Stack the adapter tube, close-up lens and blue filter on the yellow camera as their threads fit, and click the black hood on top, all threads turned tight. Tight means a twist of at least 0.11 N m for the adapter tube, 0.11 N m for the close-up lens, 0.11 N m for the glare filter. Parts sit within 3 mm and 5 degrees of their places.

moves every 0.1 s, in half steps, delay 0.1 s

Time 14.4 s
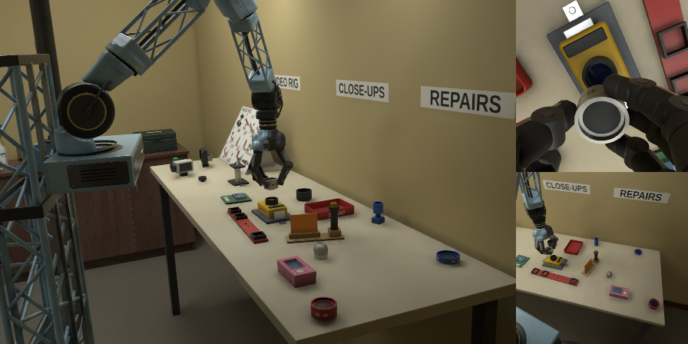C514 R504610679500600499401500514043t500466675i530510677m500532678r470514678e473449617

R500500498t500515496i500498499m500490497r500490496
Rt500514496
R500500496
R500504480
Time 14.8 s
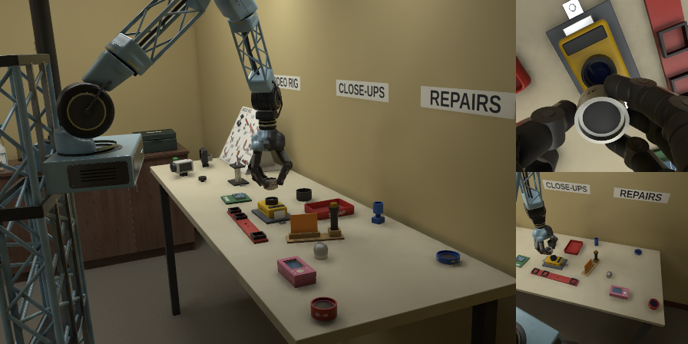C514 R504610679500600500401500514044t500465675i530510677m500533678r470514678e473449616

R501512464
R501522464
R500528476
R498524492
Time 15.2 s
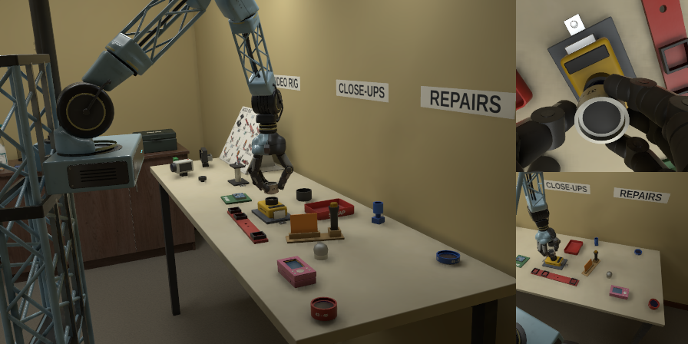C514 R504614673500600500401500514044t500465675i530510677m500533678r470514678e474449615

R498516498
R500508500
R500508500
R502506500
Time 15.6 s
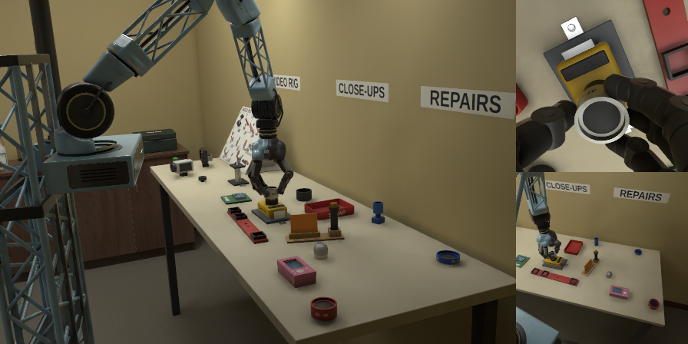C514 R504616673500600500401500514044t500465675i530510677m500533678r470514678e475451616

R500506498
Ri500499500m500491498
hold
Rt500516496m500490498
Rt500518495i500497499m500489498r500490496
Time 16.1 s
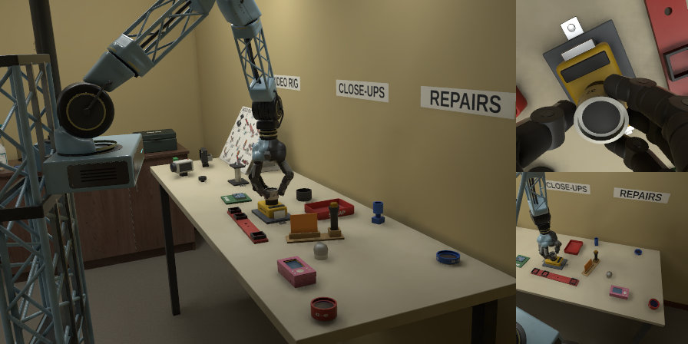C514 R504617673500600500401500514044t500465676i530510678m500532677r470513678e476451616

Rt500520494i500496499m500488497r500489495
R500502500500510498500t500521493r500488495
R500502500500530498500
R498502500498558500500
R498502500498582500500
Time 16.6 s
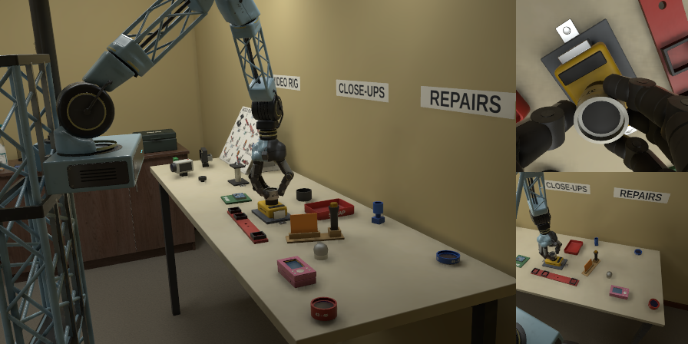C514 R504617673500600500404500526043t500465675i530509678m500532677r470513677e475451617

R498502500498598498500
R498502500500606498500
R498502500500608498500
R498502500498606500500e459492553
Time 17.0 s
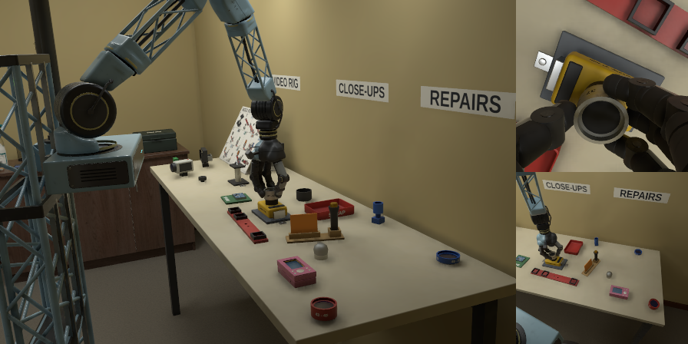C514 R504617673500600501449499586043t500465675i530510678m500532677r470513677e468449626

R498500502498606500500
R498500502498606500500
R498502502498606500500
R498502502498606500500
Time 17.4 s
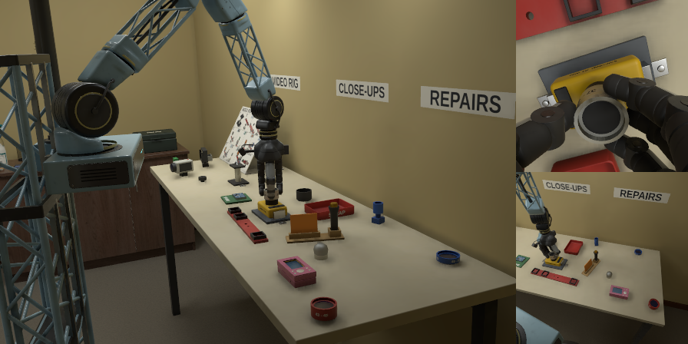C514 R504617673500600501510499600043t500465675i530510678m500532677r470513677e462448633

R498500502498606500500
R498500502498606500500
R498502502498606500500
R498500502498606500500
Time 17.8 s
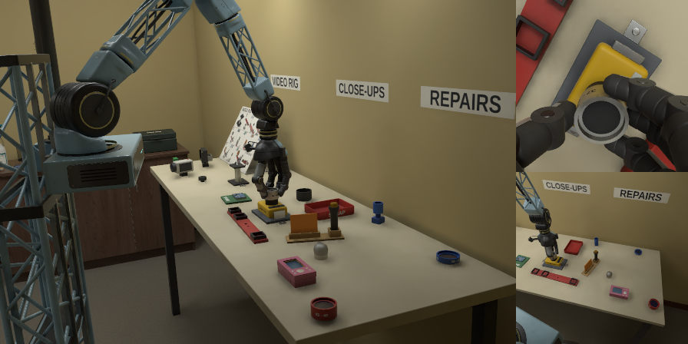C514 R504617673500600501574499568043t500465675i530510678m500532677r470513677e456448641

R500500502498606500500
R500500502498606502500
R500500502498606502500e459516551
R500500502498606502500
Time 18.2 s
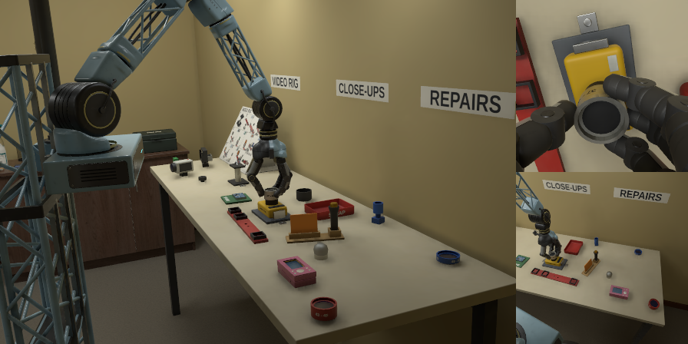C514 R504617673500600500600500492043t500465675i530510678m500532677r470513677e447450651

R500500502500606500500
R500500502500606500500
R500500502500606500500
R500500502500606502500
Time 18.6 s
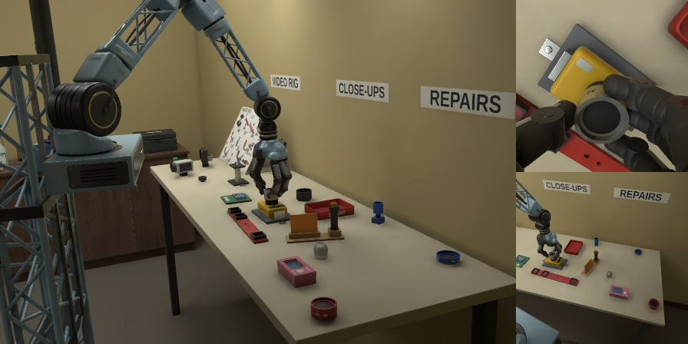C514 R504617673501600500569500427043t500465675i530510678m500532677r470513677e439453660

R500500500500606502500
R502500500500606500500e461528545
R500500500500594500500
R500500500500574500500
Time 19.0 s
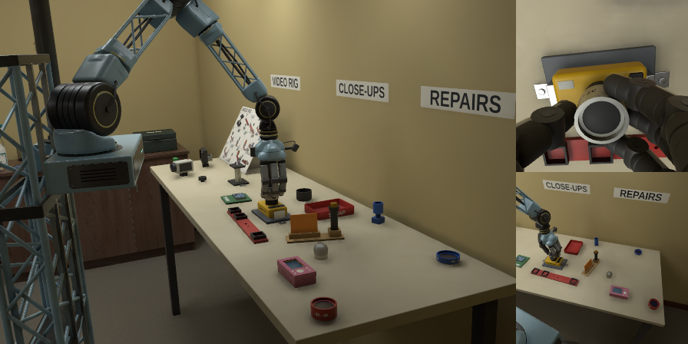C514 R504617673500600499504499400043t500466675i530510678m500532677r470513677e431458669

R502500500502548500500
R500500500502522500500
hold
Rt500518495i500497499r500490496
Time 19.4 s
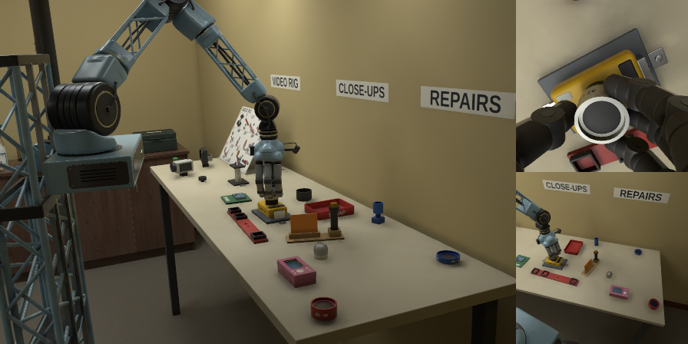C514 R504617673500600500483500402043t500466675i530510678m500532677r470513677e430460671

Rt500514496i500499500m500490498r500492497
Rt500511498m500493499r500494498
R502500500502502500500t500504499i500499500m500497500r500498499
Rt500500499i500500499m500500499r500500499
R500502500500504500500t500499500i500501500m500501500r500501500
hold
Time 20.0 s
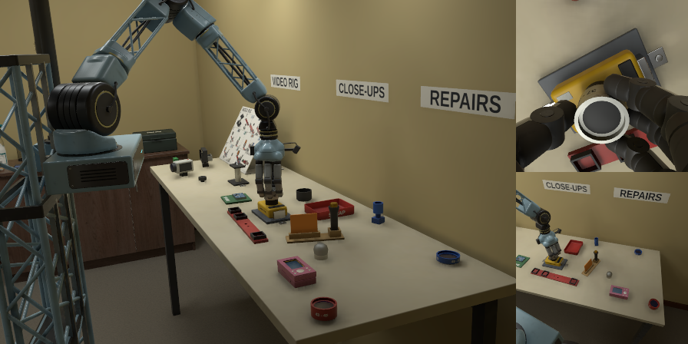C514 R504617673500600500482500402046t500464675i530510678m500534677r470515677e430460671

R500500500500504500500t500499500i500502500m500501500r500501500
R500500500502500500500t500497500i500504500m500503500r500503500
R500500500502482500500t500493500i500512500m500507500r500510500
R500500500500458500500t500490500i500521500m500511500r500519500
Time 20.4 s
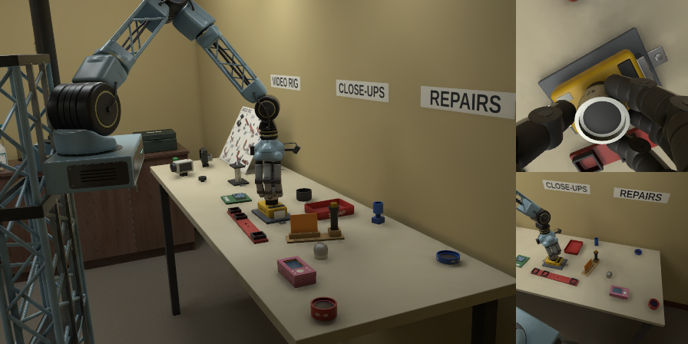C514 R504617673500600500481500402050t500462675i530511677m500536678r470516677e430459670

R500500500500430500500t500491500i500527500r500526500e522486480
R500500502500408500500t500494500m500505500r500519500
R500500500500396500500t500498500i500513500m500500501r500509500
R500500500500394500500t500501500i500505500r500501500
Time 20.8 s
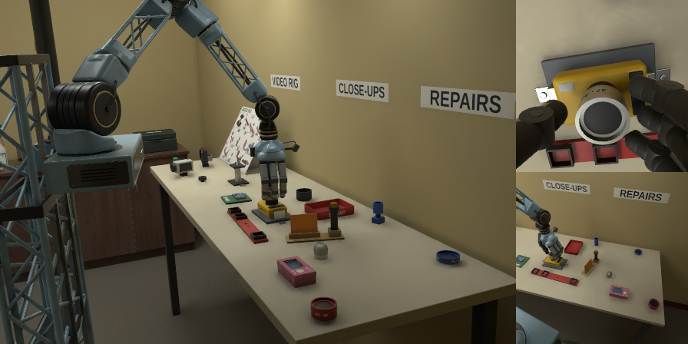C514 R505618673500600500532500405068t500453675i530537677m500545678r470541678e435456665

R500498500502394502500t500502500i500501500m500497500
R500498502502396502500t500503501i500500501m500497500
R500498500500396500500m500497500
R498500500500394500500t500503500m500497500e531486463
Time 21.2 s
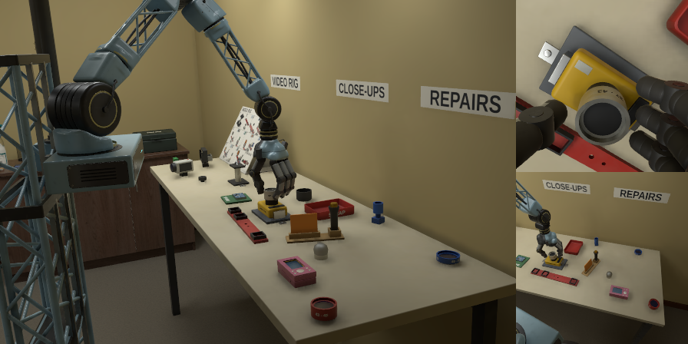C514 R505617673500600500583500444065t500455676i530540677m500543678r470540678e442452658

R496500500500394500500t500503500
R500500500502396502500m500498500
R500500498502396502500
R500500498500396502500
